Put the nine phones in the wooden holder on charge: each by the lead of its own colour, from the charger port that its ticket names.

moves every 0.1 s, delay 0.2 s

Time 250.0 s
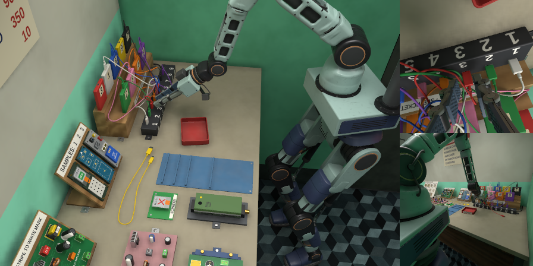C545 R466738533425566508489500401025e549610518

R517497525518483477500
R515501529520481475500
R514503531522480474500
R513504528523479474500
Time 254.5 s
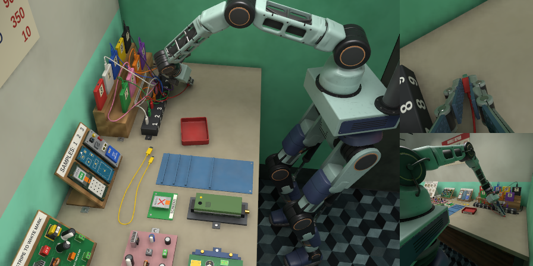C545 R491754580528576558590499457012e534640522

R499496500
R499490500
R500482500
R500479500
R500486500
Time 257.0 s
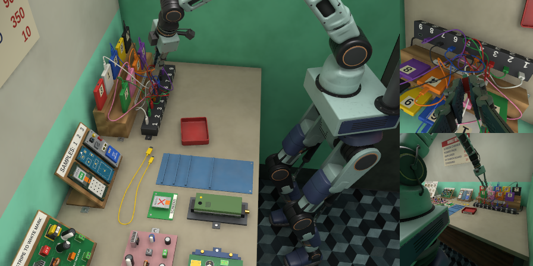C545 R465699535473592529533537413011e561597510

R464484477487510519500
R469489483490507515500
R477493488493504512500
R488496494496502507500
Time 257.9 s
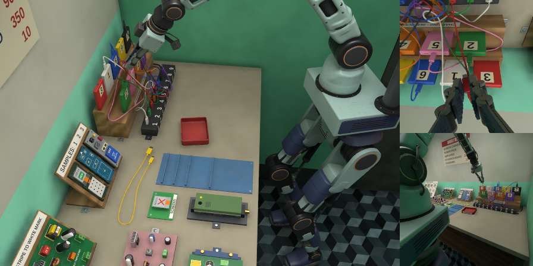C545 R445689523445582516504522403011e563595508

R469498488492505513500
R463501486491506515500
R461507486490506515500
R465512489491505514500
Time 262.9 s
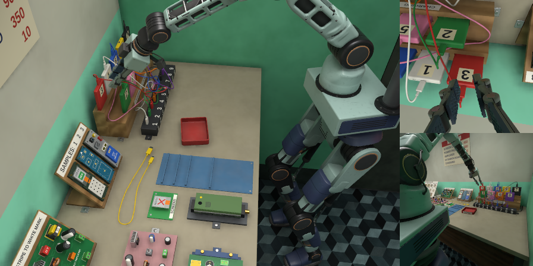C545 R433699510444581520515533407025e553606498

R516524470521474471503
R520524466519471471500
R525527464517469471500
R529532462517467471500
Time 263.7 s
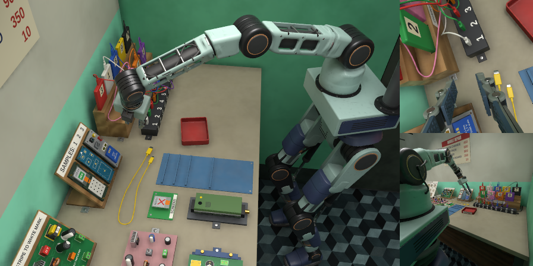C545 R451725484490588547597520483035e537640482

R515544495511487490500
R506534498505494495500
R502521500501498498500
R500509500
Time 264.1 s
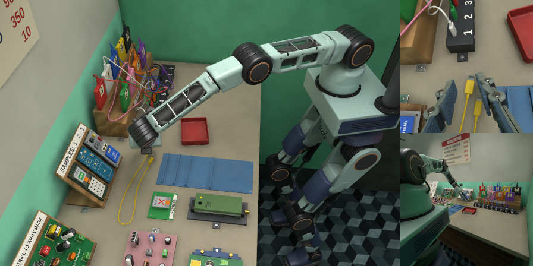C545 R459744480493579561599501511035e538655472

hold
hold
hold
R500501501
R499502502
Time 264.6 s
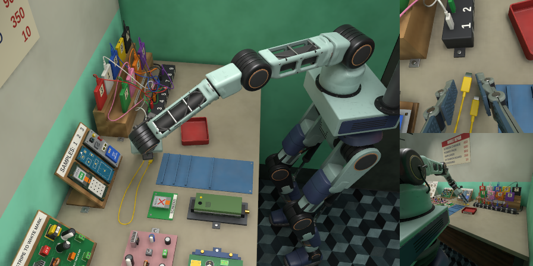C545 R459748480493579561599500512035e538660471

R498503503500501500500
R497504504500502501500
R498505503
R499506501
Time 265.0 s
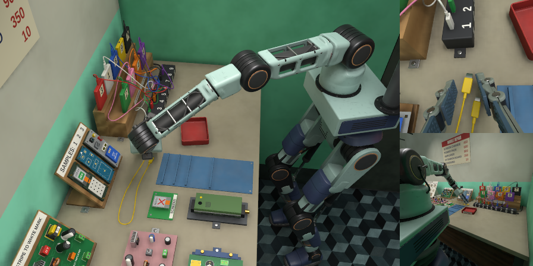C545 R459749480493579561599500511035e538661472

R500506500
R500506500
R500505500
R500506500
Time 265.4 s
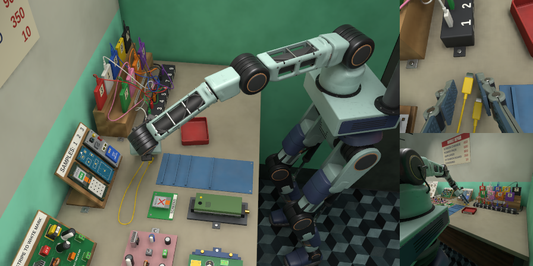C545 R458752481493579561599501510035e537664472

R500506500
R500506500
R500500500
hold
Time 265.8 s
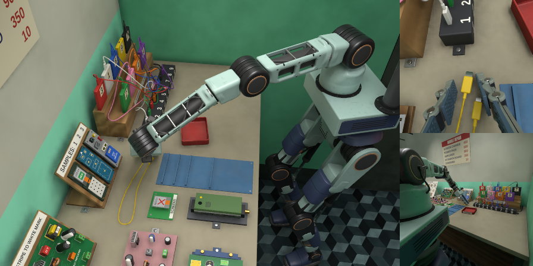C545 R458753481493579561599501510035e537666472

hold
hold
hold
hold
R500501500501500499500
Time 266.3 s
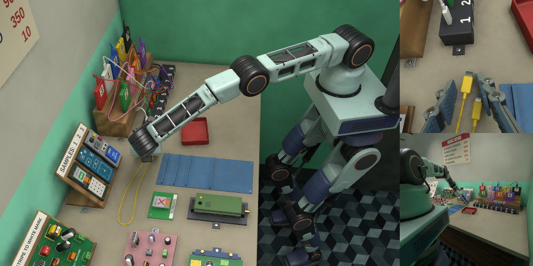C545 R458753481493579561599501510035e537665472

R500502500501501499465
hold
R500502500
hold
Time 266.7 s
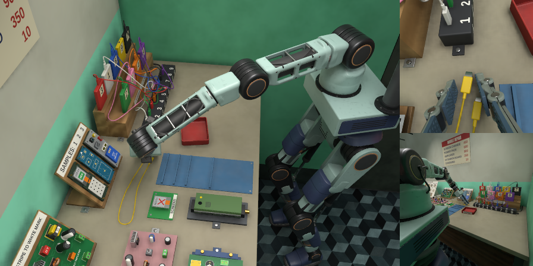C545 R458753481495578562600499509029e537668472

hold
hold
hold
R500496500
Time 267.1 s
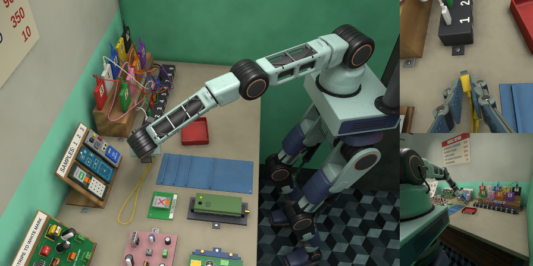C545 R458753481495578562600500509015e537669472

R500490500
R499481500
R500479500
R500485500
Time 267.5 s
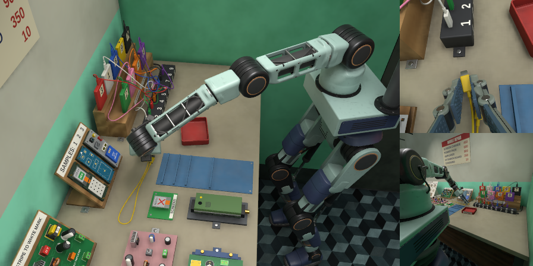C545 R458751481495579562600500509015e537666472

hold
hold
hold
R503490505499501502500
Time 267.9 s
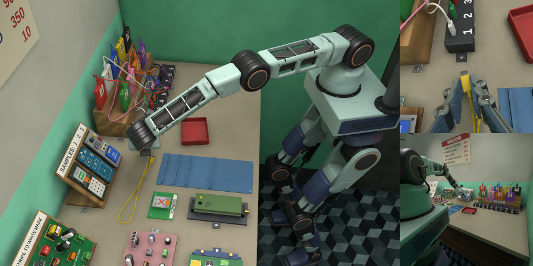C545 R458746481495579562600500509015e537661472

R506479511498503505500
R512468518496508510500
R516466523494514514500
R519465529492518518500
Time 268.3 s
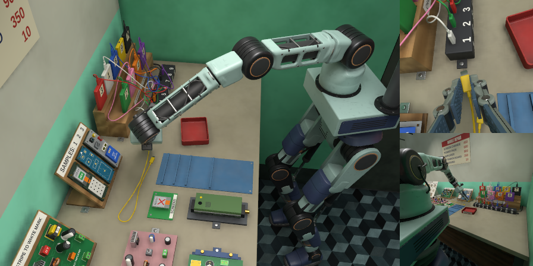C545 R460740484492579560600505506015e538651473

R522466535491521519500
R523469539490521519500
R520474543490520518500
R517479547491518517500
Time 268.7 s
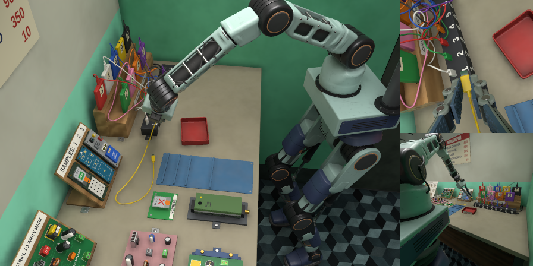C545 R468725497484583554592532477015e548621479

R515482550492516516500
R513487551492513515500
R511490552493511514500
R509493553493510513500
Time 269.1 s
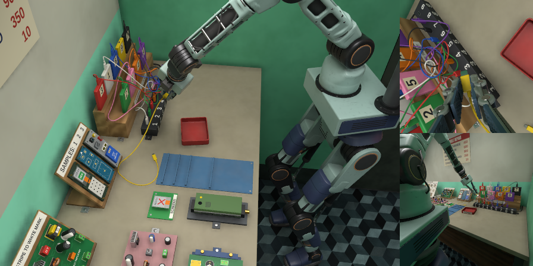C545 R476716517475585547572549451015e559602487

R508495554493509513500
R506497554492508513500
R506499553492507513500
R504500554491508514500
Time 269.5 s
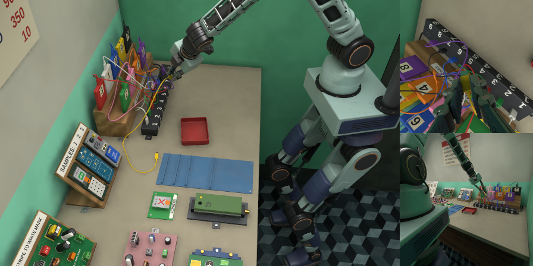C545 R480713540464583542553555436015e566595495

R503502554490508514500
R502505554489508515500
R501508553487509516500
R498512552484509517500e495509558
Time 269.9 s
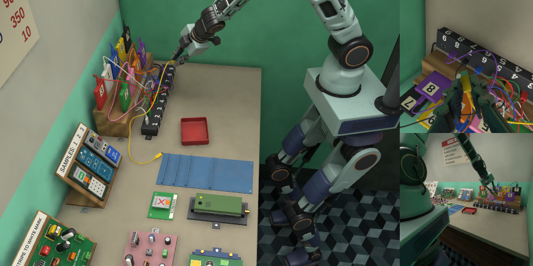C545 R481714564452580536533554423015e566593506

R495515550481509518500e497515566
R492521546477510519500e498523572
R489526543473511519500e499533575
R484531535474510517500
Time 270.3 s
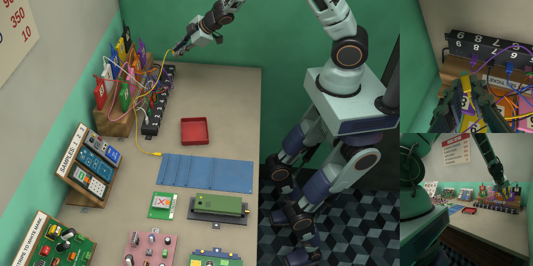C545 R480719586436573524508538408015e564597529

R480535523477508514500
R479532509486505509500
R482524500494502504500
R488514496
